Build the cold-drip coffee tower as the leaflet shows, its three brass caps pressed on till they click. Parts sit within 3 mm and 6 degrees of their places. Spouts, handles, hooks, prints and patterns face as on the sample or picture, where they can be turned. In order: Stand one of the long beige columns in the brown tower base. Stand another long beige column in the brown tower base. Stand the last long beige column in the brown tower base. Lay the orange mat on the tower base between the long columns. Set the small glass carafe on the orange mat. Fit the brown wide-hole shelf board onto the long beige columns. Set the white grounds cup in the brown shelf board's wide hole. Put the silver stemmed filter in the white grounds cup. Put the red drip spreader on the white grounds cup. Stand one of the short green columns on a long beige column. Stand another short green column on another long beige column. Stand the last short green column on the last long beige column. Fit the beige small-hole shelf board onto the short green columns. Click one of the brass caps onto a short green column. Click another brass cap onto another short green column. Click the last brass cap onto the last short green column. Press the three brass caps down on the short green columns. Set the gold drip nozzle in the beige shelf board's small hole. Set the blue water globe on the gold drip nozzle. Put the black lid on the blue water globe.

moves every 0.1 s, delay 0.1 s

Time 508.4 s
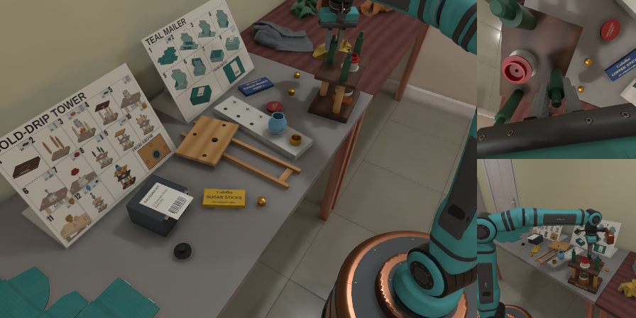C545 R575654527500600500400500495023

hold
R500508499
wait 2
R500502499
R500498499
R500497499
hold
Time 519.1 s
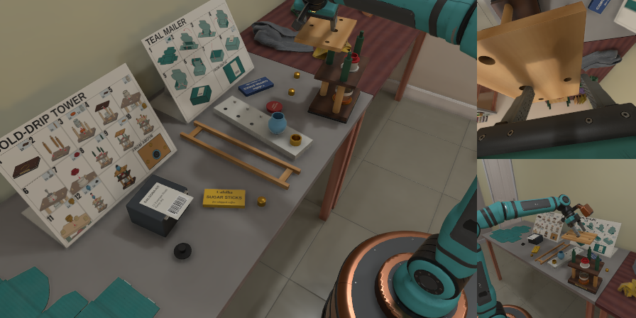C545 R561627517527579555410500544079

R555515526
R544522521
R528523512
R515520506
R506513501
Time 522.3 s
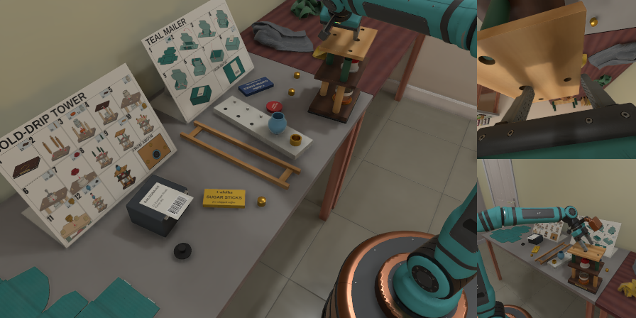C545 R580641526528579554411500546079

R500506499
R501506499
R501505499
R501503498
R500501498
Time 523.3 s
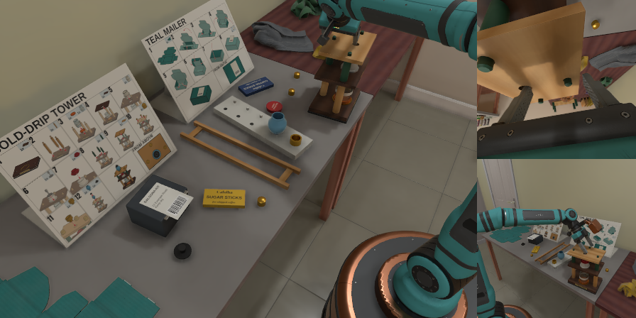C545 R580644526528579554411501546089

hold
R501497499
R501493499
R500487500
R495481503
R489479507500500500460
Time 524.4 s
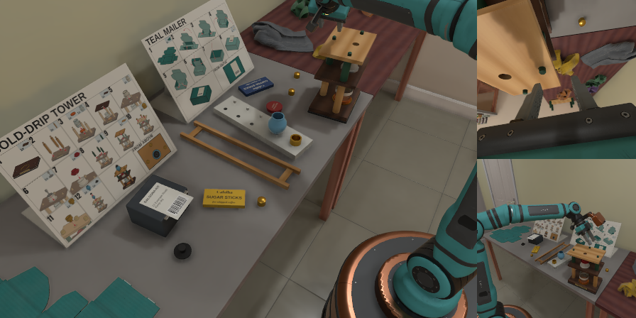C545 R570637532528579554411500546049

R460534509500500501500
R466550506498503502500
R473560504495506503500
R480567502491511505500
R485570500489515508500
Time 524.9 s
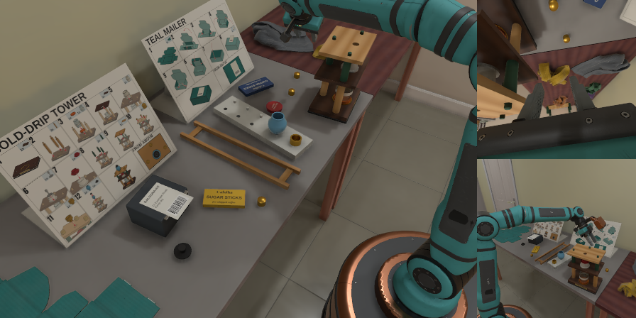C545 R553654536529581550413500550044

R489571499487517509500
R492571497487518510500
R494566497488517510500
R496559496490515509500
R498545497494510507500
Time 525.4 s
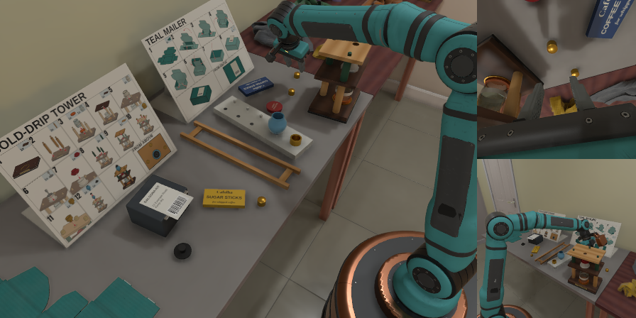C545 R549682536527592529427500568044

R499531497
R500517498499502502500
hold
hold
hold
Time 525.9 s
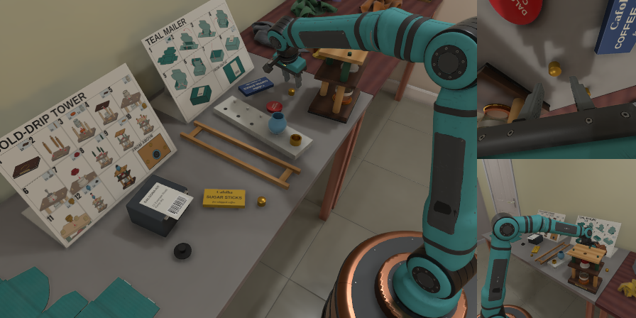C545 R549693536524594524432499573044

hold
R500502499
R500506499499500499500
R499512499
R499516499
R500518499
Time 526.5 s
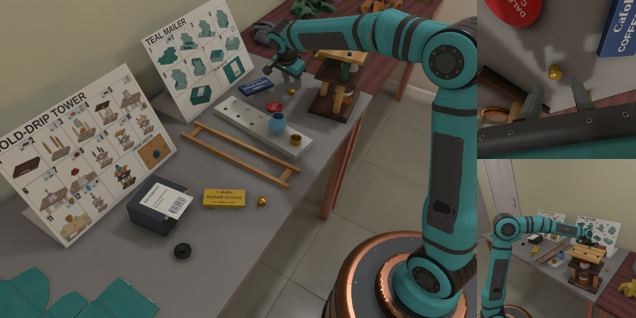C545 R548697536525594523432500573044

R500516498
R500512499
R500508499
hold
hold
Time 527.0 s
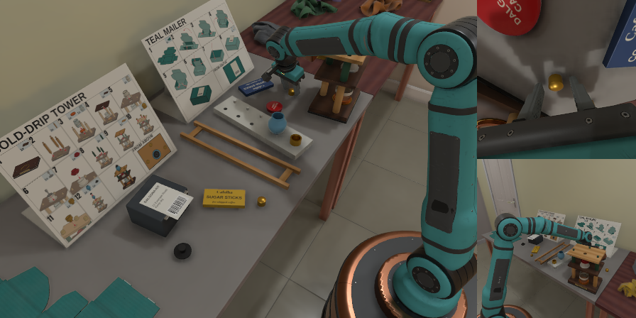C545 R548702536525594523432501573044

hold
R500499499500500500460
R500498499500500500460
R500498499500500500460
R500498499501500500477
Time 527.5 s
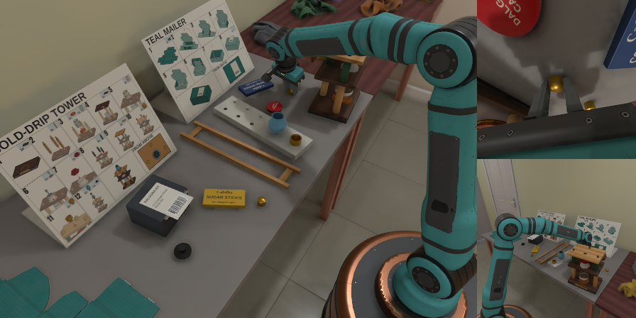C545 R548702536525594523432501573023

hold
R500493499
R500486500500500500500
R500472503
R500459506
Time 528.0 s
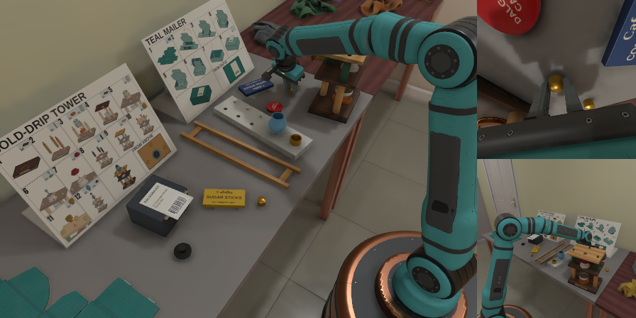C545 R548699536525594523432500573023

R501445510
R502436511
R503431512
R505429512
R507428511
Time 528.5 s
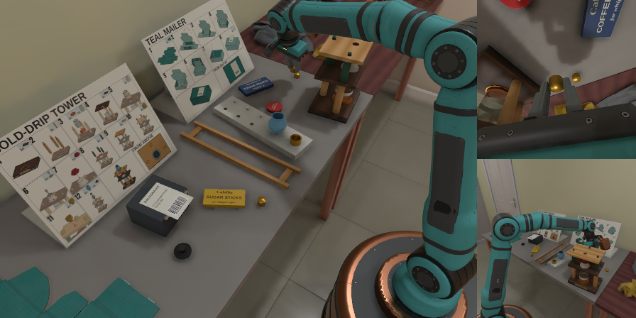C545 R549675541525594523432500573023

R510428510
R515429508
R522431506
R531437502
R540444497
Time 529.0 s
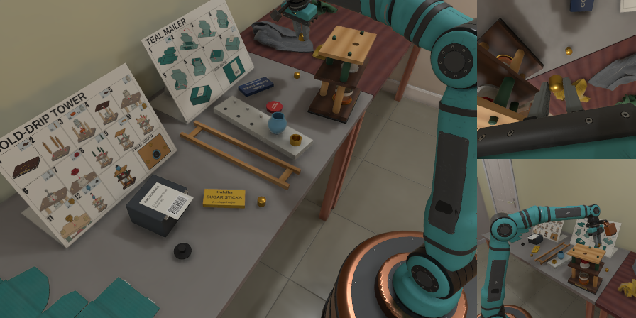C545 R556647545525594523432500573023

R549455491
R558466487
R564477484
R567485482
R567491483
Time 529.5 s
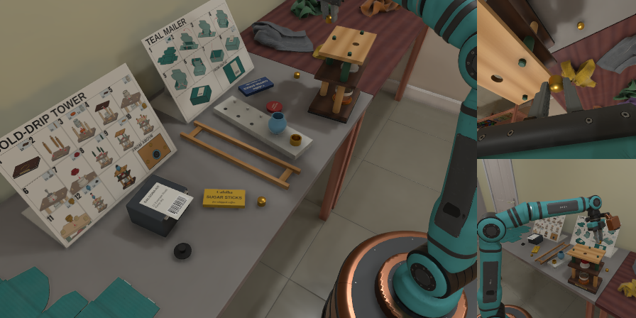C545 R576635541525594523432500573023

R563495485
R553500490
R540505493
R525510496
R513512497
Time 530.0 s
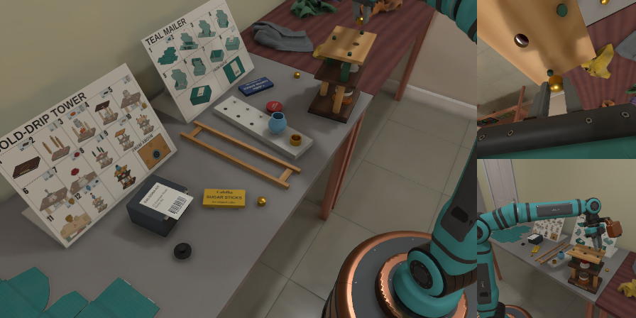C545 R597635536525594523432500573023

R505509498
hold
hold
R500499499
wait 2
R501500498
R501502497
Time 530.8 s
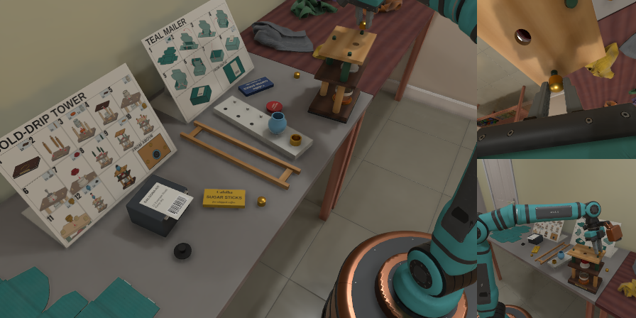C545 R600638536525594523432500573023

R501504497
R501504498
R500504498
R500504498
R500505498
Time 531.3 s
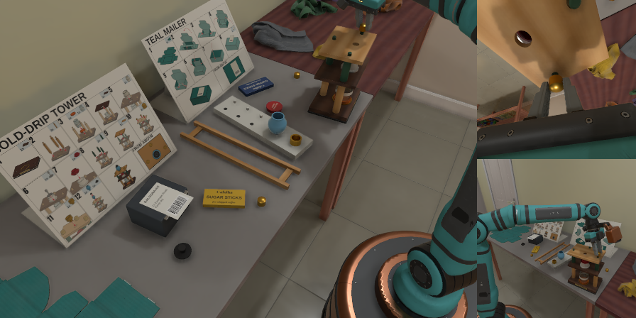C545 R600640536525594523432500573023

R500505499
R500505500
R500505500
R500505499
R500505499
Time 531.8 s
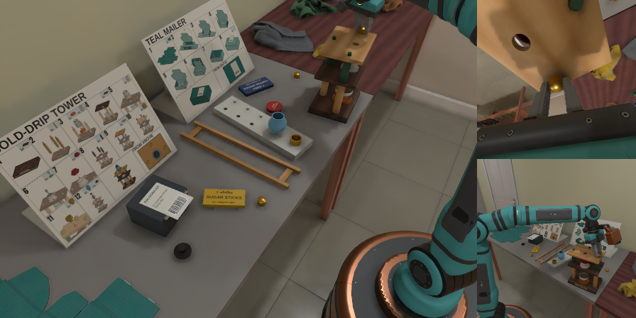C545 R600642536525594523432500573023

R501507499
R501509500
R501510500
hold
hold
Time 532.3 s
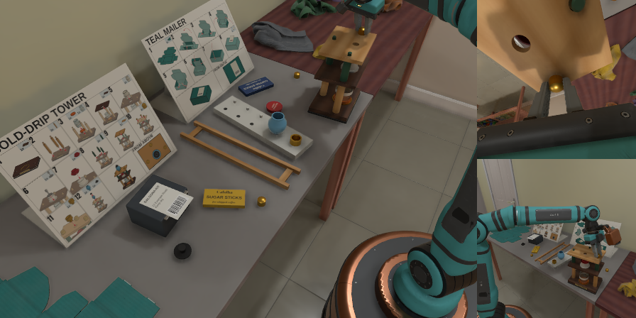C545 R600643536525594524432500573023

hold
hold
R500503499
R500498499
R500497499
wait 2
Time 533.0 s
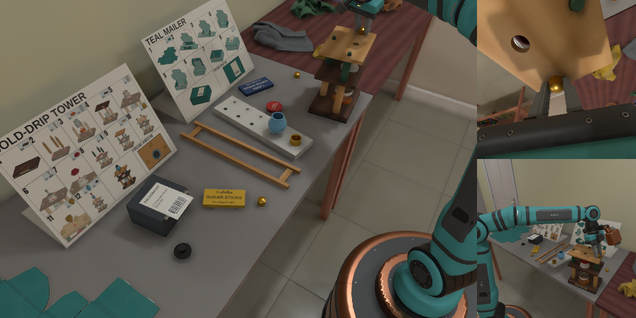C545 R600643536525594523432501573023

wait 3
R500497498
hold
R500497498
R500497498
hold
hold
R500496498
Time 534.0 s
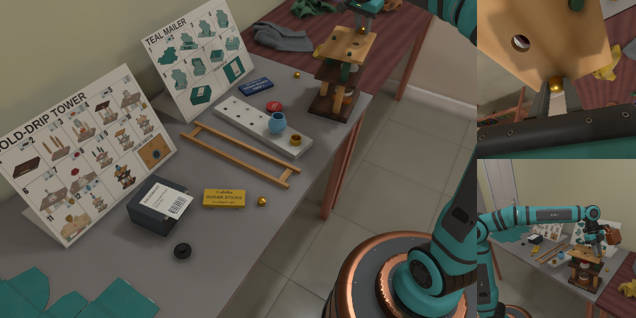C545 R600642536525594523432500573023

hold
R500496498
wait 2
R500498499
R501500499500500501500
R501503499
